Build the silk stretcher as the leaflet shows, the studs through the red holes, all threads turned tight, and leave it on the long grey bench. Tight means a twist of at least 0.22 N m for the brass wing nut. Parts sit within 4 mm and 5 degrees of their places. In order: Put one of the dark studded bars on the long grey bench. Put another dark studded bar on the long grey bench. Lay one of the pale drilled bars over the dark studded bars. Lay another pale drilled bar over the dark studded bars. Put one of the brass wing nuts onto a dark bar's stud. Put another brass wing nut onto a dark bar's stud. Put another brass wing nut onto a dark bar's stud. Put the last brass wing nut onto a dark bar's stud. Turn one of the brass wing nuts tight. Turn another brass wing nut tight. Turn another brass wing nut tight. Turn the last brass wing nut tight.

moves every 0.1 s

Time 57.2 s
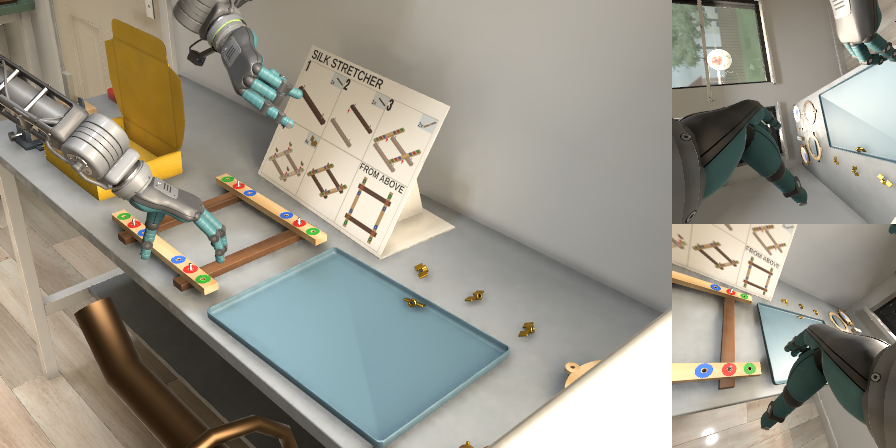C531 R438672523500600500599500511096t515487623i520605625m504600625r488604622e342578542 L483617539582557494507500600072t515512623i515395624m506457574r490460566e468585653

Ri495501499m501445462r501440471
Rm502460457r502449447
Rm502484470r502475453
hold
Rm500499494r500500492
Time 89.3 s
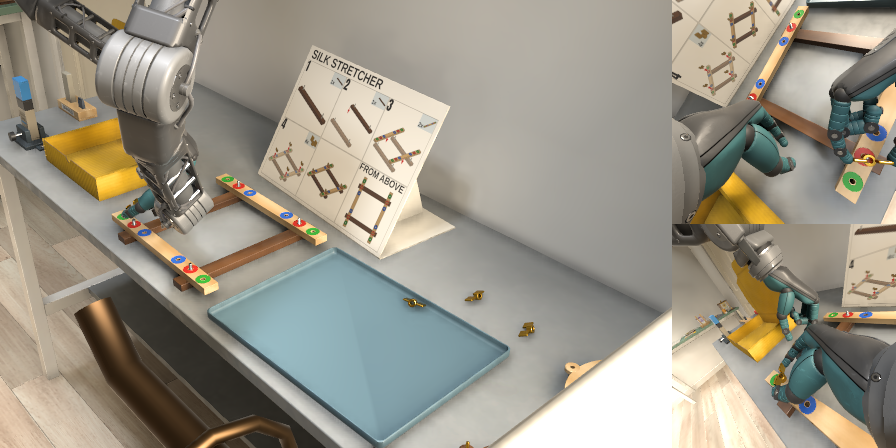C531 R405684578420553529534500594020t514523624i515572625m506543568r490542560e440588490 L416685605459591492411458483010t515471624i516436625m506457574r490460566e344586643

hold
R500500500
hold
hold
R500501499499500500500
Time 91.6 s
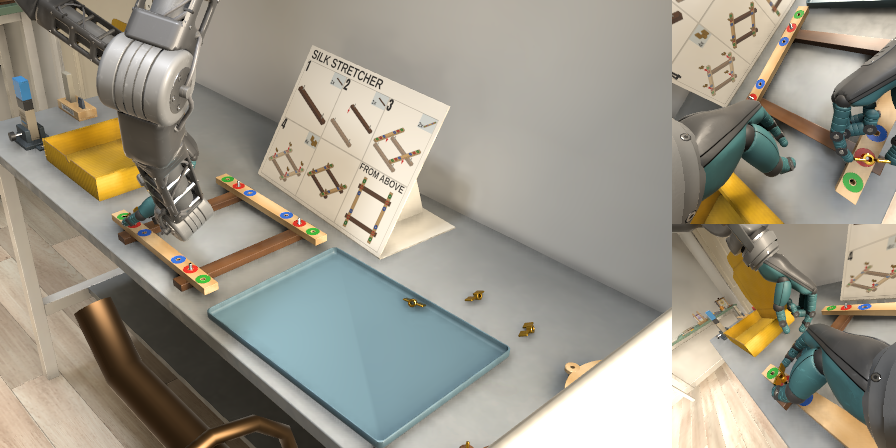C531 R404688577420553528535503594020t514523624i515572625m506543568r490542560e440590492 L416685605459591492411458483010t515471624i516436625m506457574r490460566e344586643

Rt500501500i500499500
Rt500499500i500501500
Rt500497500i500504500
Rt500495500i500505500
Rt501495500m500500503r500499503
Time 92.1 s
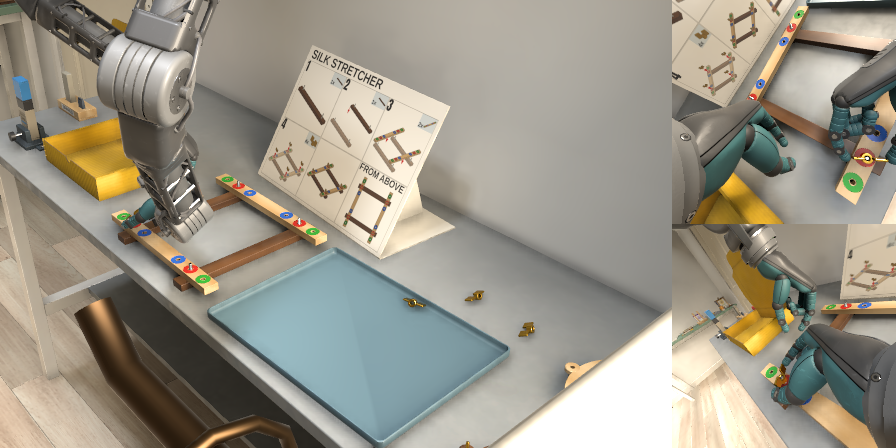C531 R404688578420553528535503594025t514519624i515576625m506543568r490542560e440590493 L416685605459591492411458483010t515471624i516436625m506457574r490460566e344586643

Rm500500504r500499504
Rm500500505r500499504
R500499500t501499500i500501500r500500503
R501490499500500499500r500500502
R505482498500501498500
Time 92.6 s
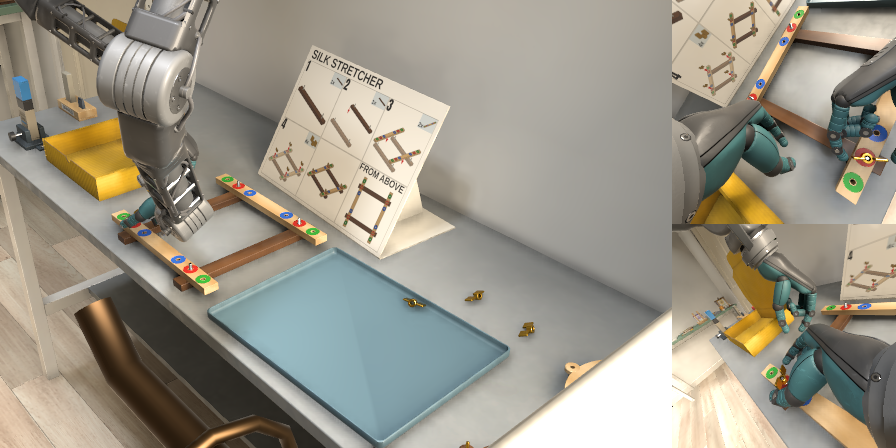C531 R405687578420553528535502594030t515516624i515578625m506543574r490541565e440589492 L416685605459591492411458483010t515471624i516436625m506457574r490460566e344586643

R517484493501504496500m500500501
R531491489501507493500
R546495484501510489500
R557497481502512486500e492481487
R562497479502512484500
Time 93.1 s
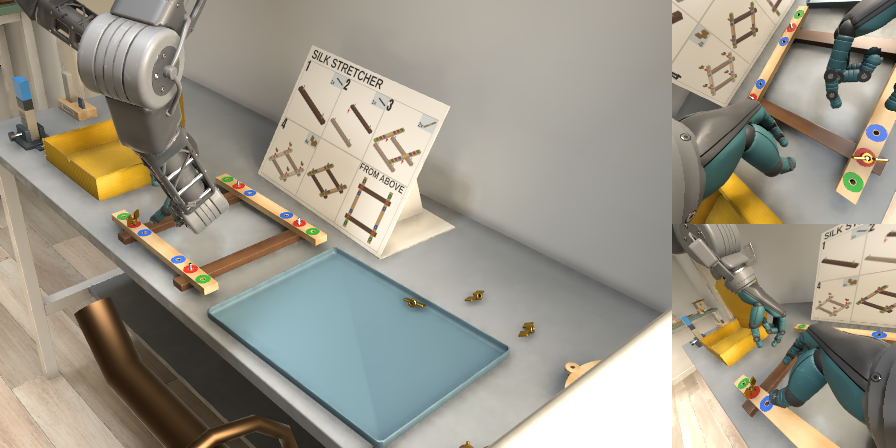C531 R424682571434564539547494588030t515516624i515578625m506543574r490541566e438580483 L416685605459591492411458483010t515471624i516436625m506457574r490460566e344586643

R563498479502511483500
R562498479501509482500
R562498479499508482500
R562497480497508481500e493494499
R561498481495507480500
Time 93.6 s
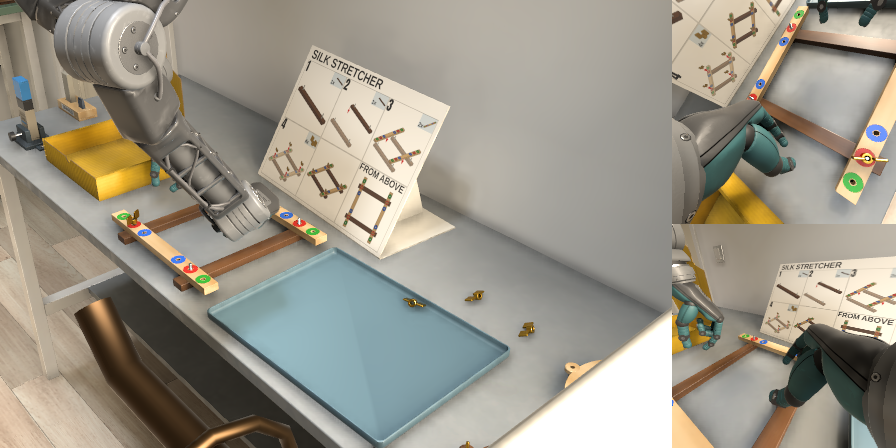C531 R459682560466581547556477580030t515516624i515578625m506543574r490541566e433575482 L416685605459591492411458483010t515471624i516436625m506457574r490460566e344586643

R561498481493506480500
R561498482490505480500
R561498482488505479500e500502502
R562498483486505478500e502504502
R561498483483506478500
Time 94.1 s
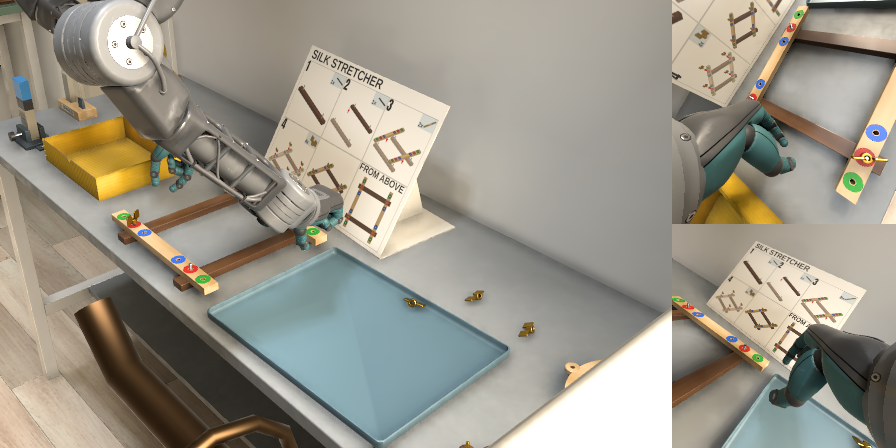C531 R493681549504595531553472580030t515516624i515578625m506543574r490541566e432575483 L416685605459591492411458483010t515471624i516436625m506457574r490460566e344586643

R561498484480506479500
R561499484478507479500
R562500485476508478500
R561500485475510478500e548509487
R562500484473511478500e544517499
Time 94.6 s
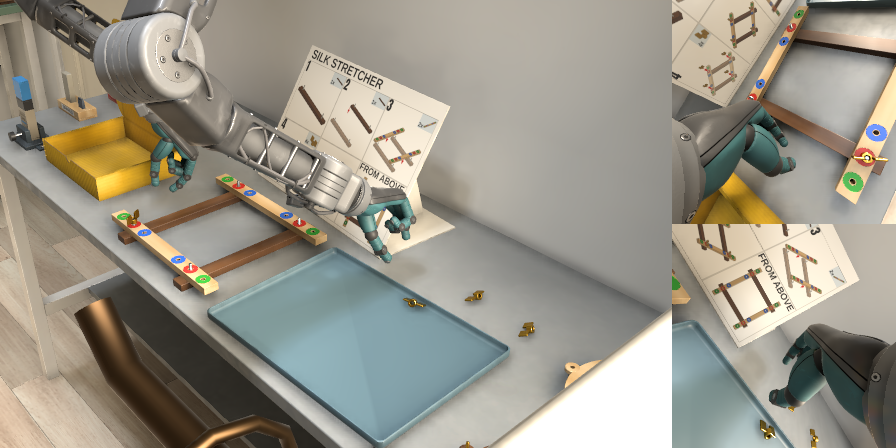C531 R527681539543590489555484582030t515516624i515578625m506543574r490541566e447579479 L416685605459591492411458483010t515471624i516436625m506457574r490460566e344586643

R561502484472512479500e530528517
R559503486472512479500
R549505488477511483500
R535507491483508488500
R519509495491505493500
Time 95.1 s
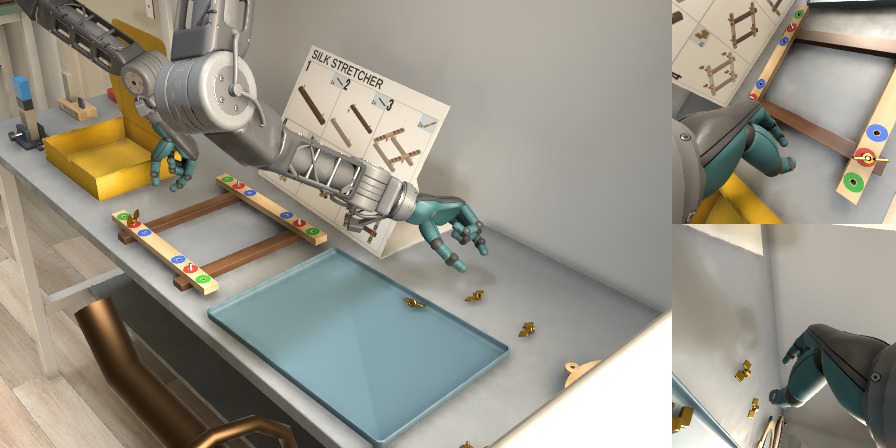C531 R554681531560560448567497574030t515516624i515578625m506543574r490541566e459595492 L416685605459591492411458483010t515471624i516436625m506457574r490460566e344586643

R507510499496502497500
R501507500
hold
hold
R498508500501499500500t500502500i500499500
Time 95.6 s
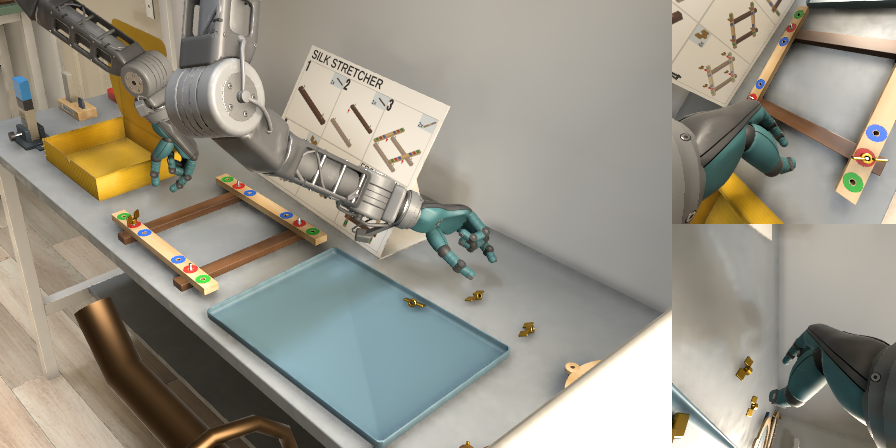C531 R558684530561554442569499573030t515516624i515578625m506543574r490541566e460597495 L416685605459591492411458483010t515471624i516436625m506457574r490460566e344586643

R497515500t500501500
R496520500
R497522501500499500500
R498521500
R500518500
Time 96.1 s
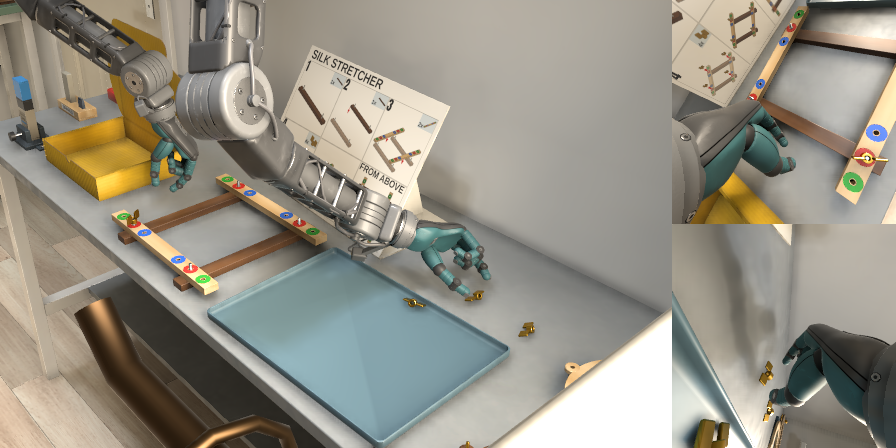C531 R556694530563554444568498574029t515517624i515577625m506543574r490541566e463600499 L416685605459591492411458483010t515471624i516436625m506457574r490460566e344586643

R500511500
hold
hold
hold
hold
R500502500500501501500
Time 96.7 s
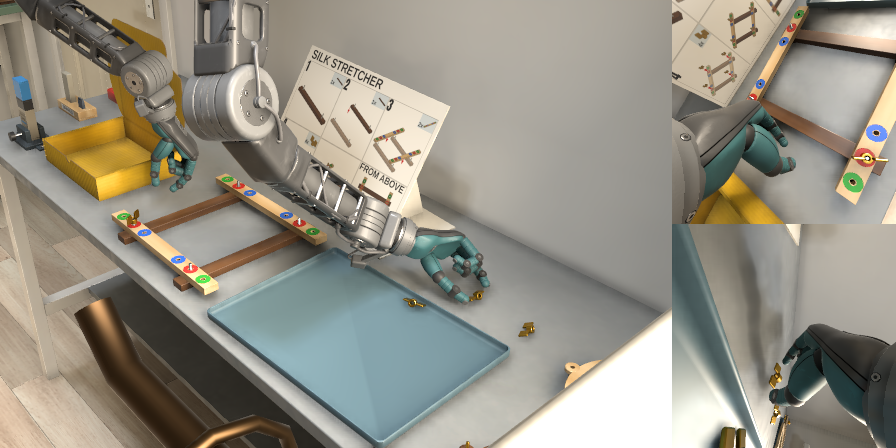C531 R556697530563554444568498574029t515517624i515577625m506543574r490541566e464601501 L416685605459591492411458483010t515471624i516436625m506457574r490460566e344586643

R500504500t500501500i500499500
R500504500t500505499i500495499m500500498r500500499
R500504500t500505500i500495500m500501500r500499500
Rt500504500i500496500
Rt500503500i500496500m500500501r500500501
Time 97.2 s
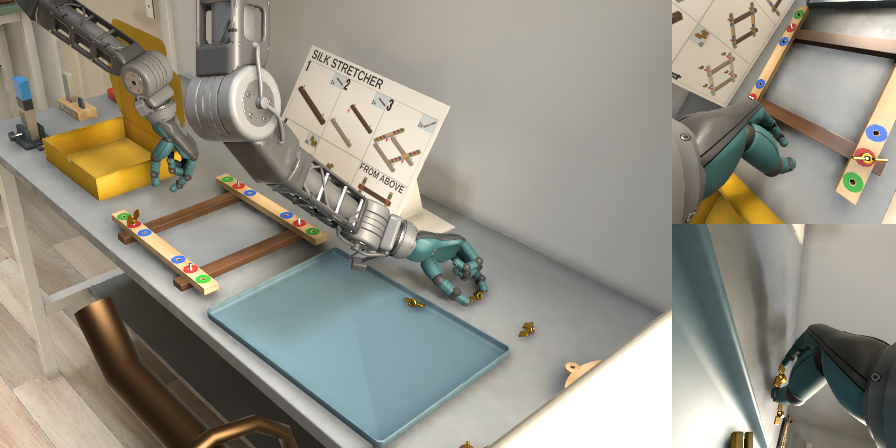C531 R556698530562555443568499573023t514520624i515573625m506544574r490540566e465602502 L416685605459591492411458483010t515471624i516436625m506457574r490460566e344586643

Rt501504500i500496500
Rt501500500i500501500
Rt501504499i500497499m500500499r500500499
R500501500i500495499m500500497r500500497
Rt501505499
Rt502504500i501496500m500500497r500500497
Ri501497500m500500497r500500497
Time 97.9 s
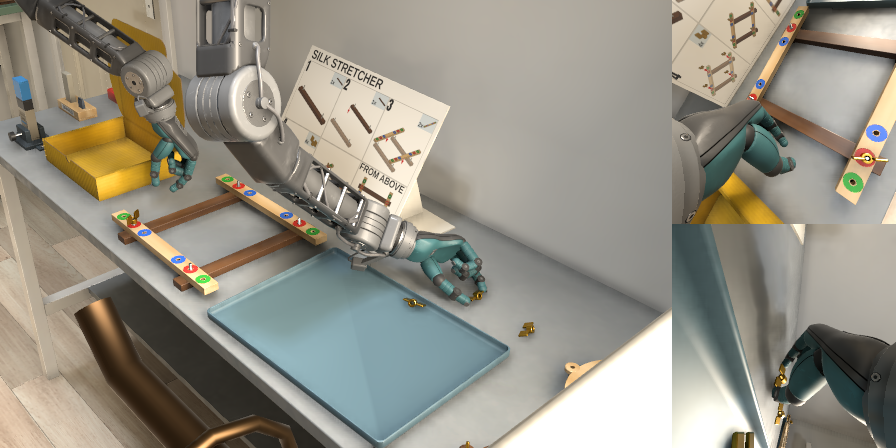C531 R556699530562555443568499573021t514521624i515571625m507544571r490540563e465602502 L416685605459591492411458483010t515471624i516436625m506457574r490460566e344586643

R500501500m500500497r500501498
hold
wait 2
R500499500r500500499
R500497500i500496499
R500489500501500501500i500497499
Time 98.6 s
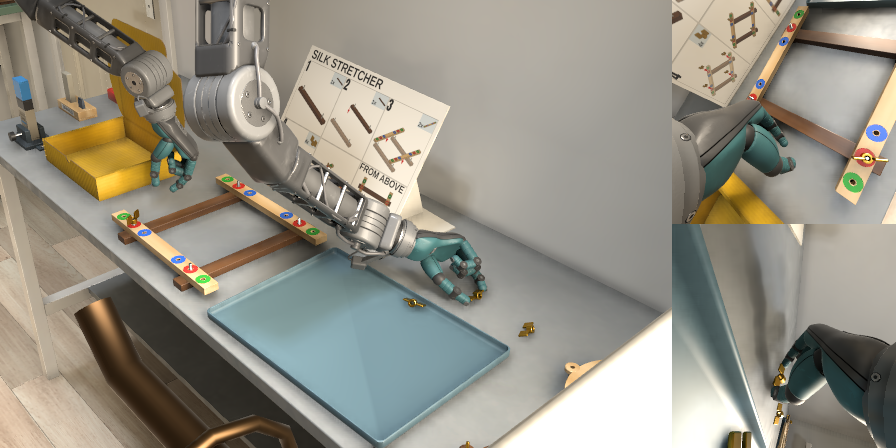C531 R556698530561555443568499573021t515522624i515571625m507544568r490541560e464602502 L416685605459591492411458483010t515471624i516436625m506457574r490460566e344586643

R497482498503500502500t500504499
R484479494510497508500
R469480490518493516500
R457481487526491521500
R452482488530491524500
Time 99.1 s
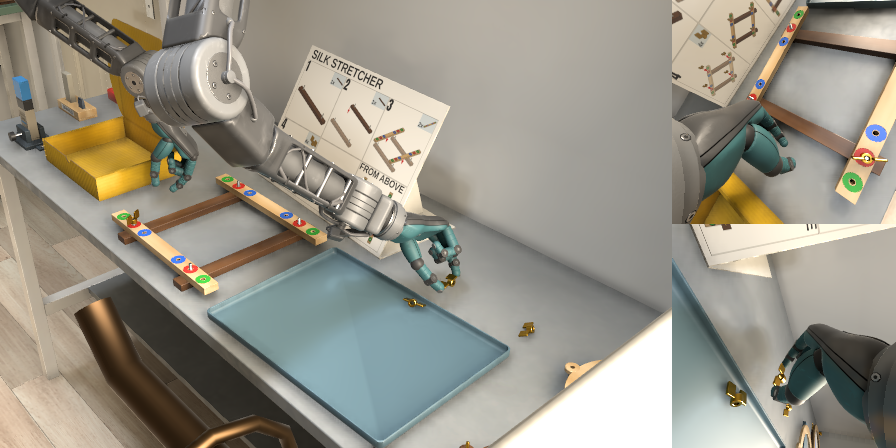C531 R542688527548582470562492578021t515522624i515571625m507544568r490541560e457588484 L416685605459591492411458483010t515471624i516436625m506457574r490460566e344586643

R452486490529492525500
R455490489527493524500e457485500
R453492489527493524500
R450491489528493525500t499504500i501495500
R448491490529494527500
